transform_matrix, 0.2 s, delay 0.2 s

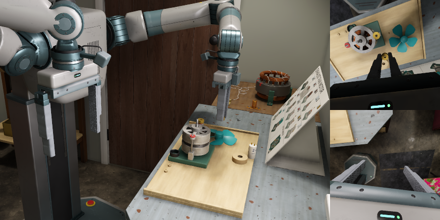R 457 -376 263, 0 0 -100, 0 -100 0, 128. L 584 184 153, 0 0 -100, -7 100 0, 22. Base. Camera 994 -867 635, -48 79 -39, 84 53 4
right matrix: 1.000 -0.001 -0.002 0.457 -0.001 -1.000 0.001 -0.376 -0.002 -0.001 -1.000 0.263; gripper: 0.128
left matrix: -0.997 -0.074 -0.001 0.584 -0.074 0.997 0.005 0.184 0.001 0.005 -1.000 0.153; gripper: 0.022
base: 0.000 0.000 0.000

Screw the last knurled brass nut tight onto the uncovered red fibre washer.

right matrix: 1.000 -0.002 -0.001 0.457 -0.002 -1.000 0.002 -0.376 -0.001 -0.002 -1.000 0.263
left matrix: -0.567 -0.823 -0.005 0.555 -0.824 0.567 0.002 0.093 0.001 0.005 -1.000 0.183; gripper: 0.000
